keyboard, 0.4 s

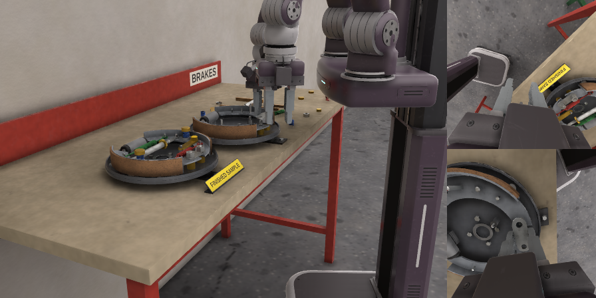R 111 333 1305, -1 100 0, 89 1 -46, 25. L 114 255 953, -1 100 0, -100 -1 -6, 32. Base. Camera 1269, -1 32 95, 100 2 0

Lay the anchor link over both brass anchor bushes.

R> d1 f1 s1 x25
